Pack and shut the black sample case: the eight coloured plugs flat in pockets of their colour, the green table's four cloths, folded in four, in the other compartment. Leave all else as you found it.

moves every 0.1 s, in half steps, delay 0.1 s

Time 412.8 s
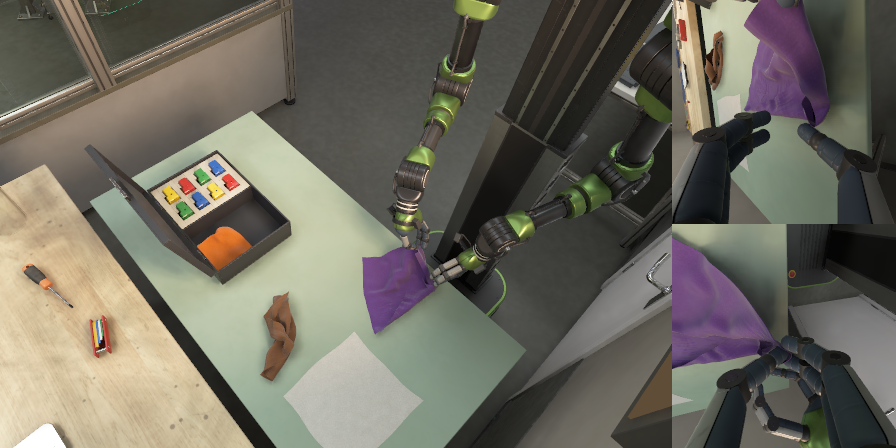C557 R570782418542589481569482570000t500496646i512505648m488506648e594719519 L585790393431569478560572536029t500524645i512477647m488477647e689716433

R494438483498498504500 L527480479520488514500
R493438481496498505500 L525482480520486514500
R490440480497498507500 L524484481520486514500
R489442478497498507500 L522486482523486514500
R488442477497500507500 L520486483526486512500
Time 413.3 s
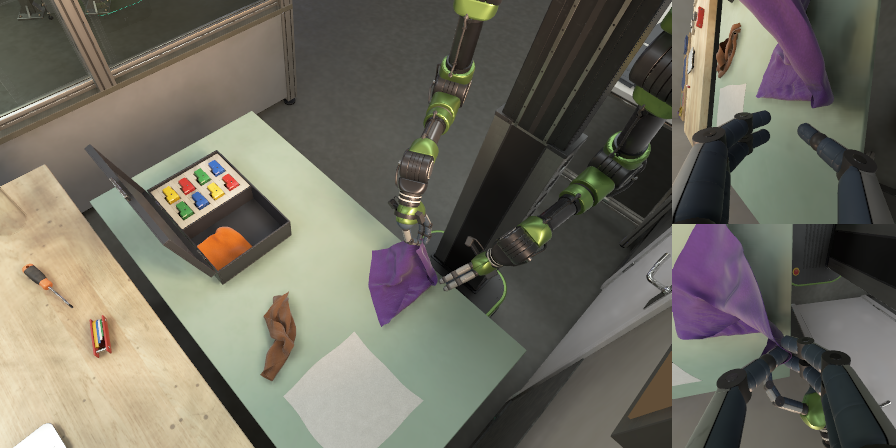C557 R568770414539590480569487571000t500496646i512505648m488506648e593720517 L590786388426565481549570552029t500524645i512477647m488477647e687715441

R487442475497500507500 L518488484529484513500
R486444473497498507500 L516488483532484514500
R486444473 L514488485533482515500
R484444474499498505500 L514486485534484514500
R484444474499498505500 L514488485534484514500
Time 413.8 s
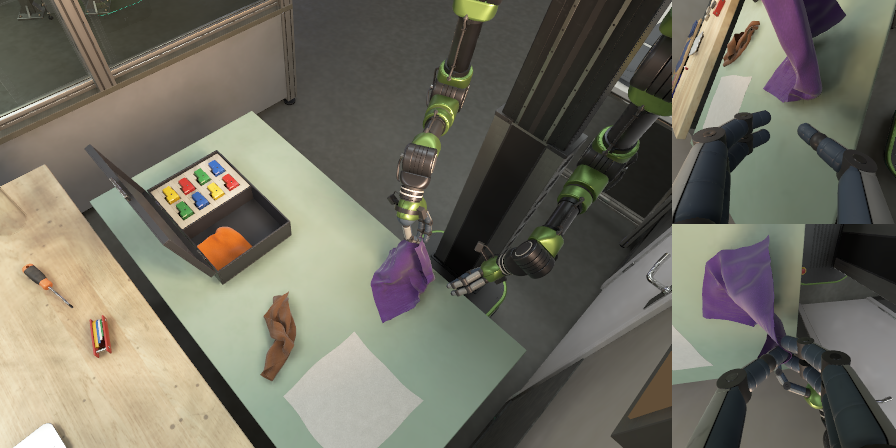C557 R565760409535591478569490572000t500496646i512505648m488506648e591720513 L593784386423562486537562569029t500524645i512477647m488477647e682715445

R483444475497498507500 L511488484533484513500
R483444475 L511490487533484513500
R481444476499498505500 L508490486533484513500
R479444477499498505500 L509492488533484513500
R479446477499498505500 L507494489532484514500
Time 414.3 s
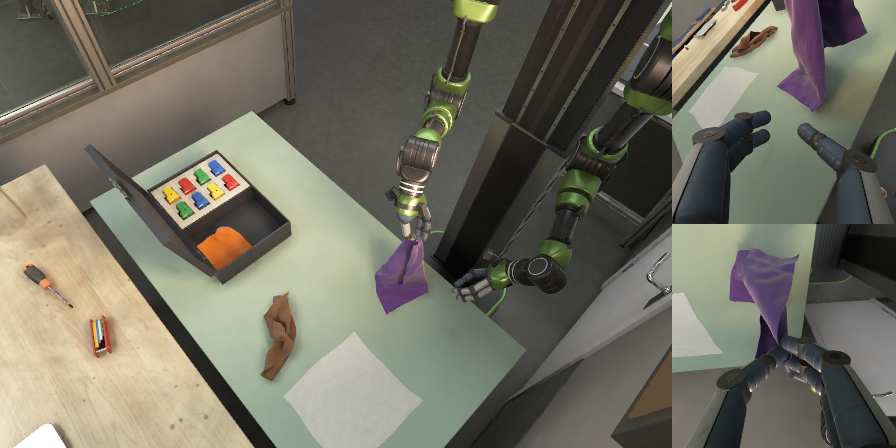C557 R561749404532592478568494573000t500496646i512505648m488506648e588721506 L594782383419557491523546586029t500524645i512477647m488477647e675717446

R481454481498498504500 L505496490528486511500
R486464485498498504500 L503496493522488510500
R492476491
L503498501
hold
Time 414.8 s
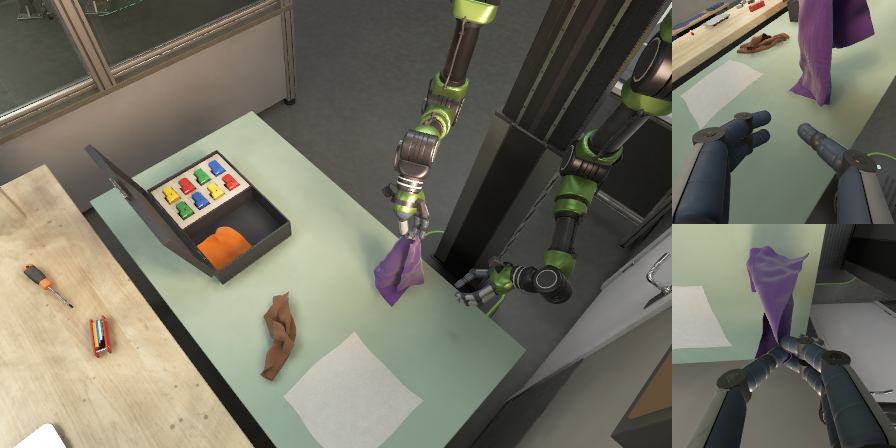C557 R558741400530593477567497574000t500496646i512505648m488506648e585721500 L595781381415553493513532594029t500524645i512477647m488477647e671718444

hold
hold
hold
hold
hold
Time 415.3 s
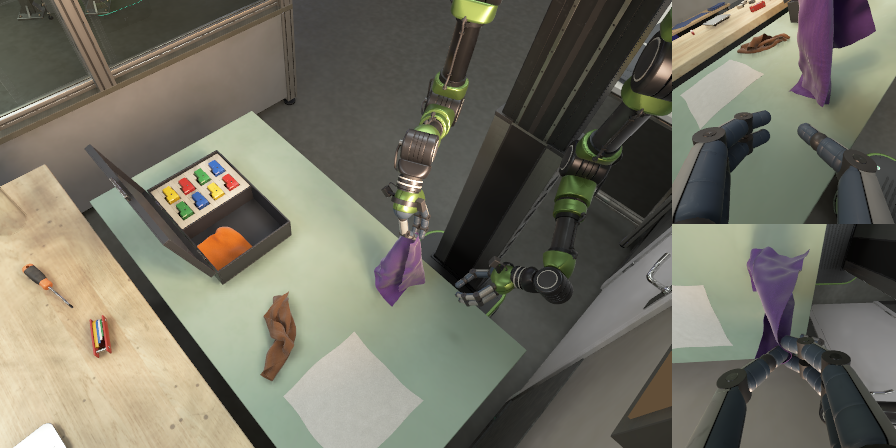C557 R558741400530593477567497574000t500496646i512505648m488506648e585721499 L595781381415553493513532594029t500524645i512477647m488477647e670718444

hold
hold
hold
hold
hold
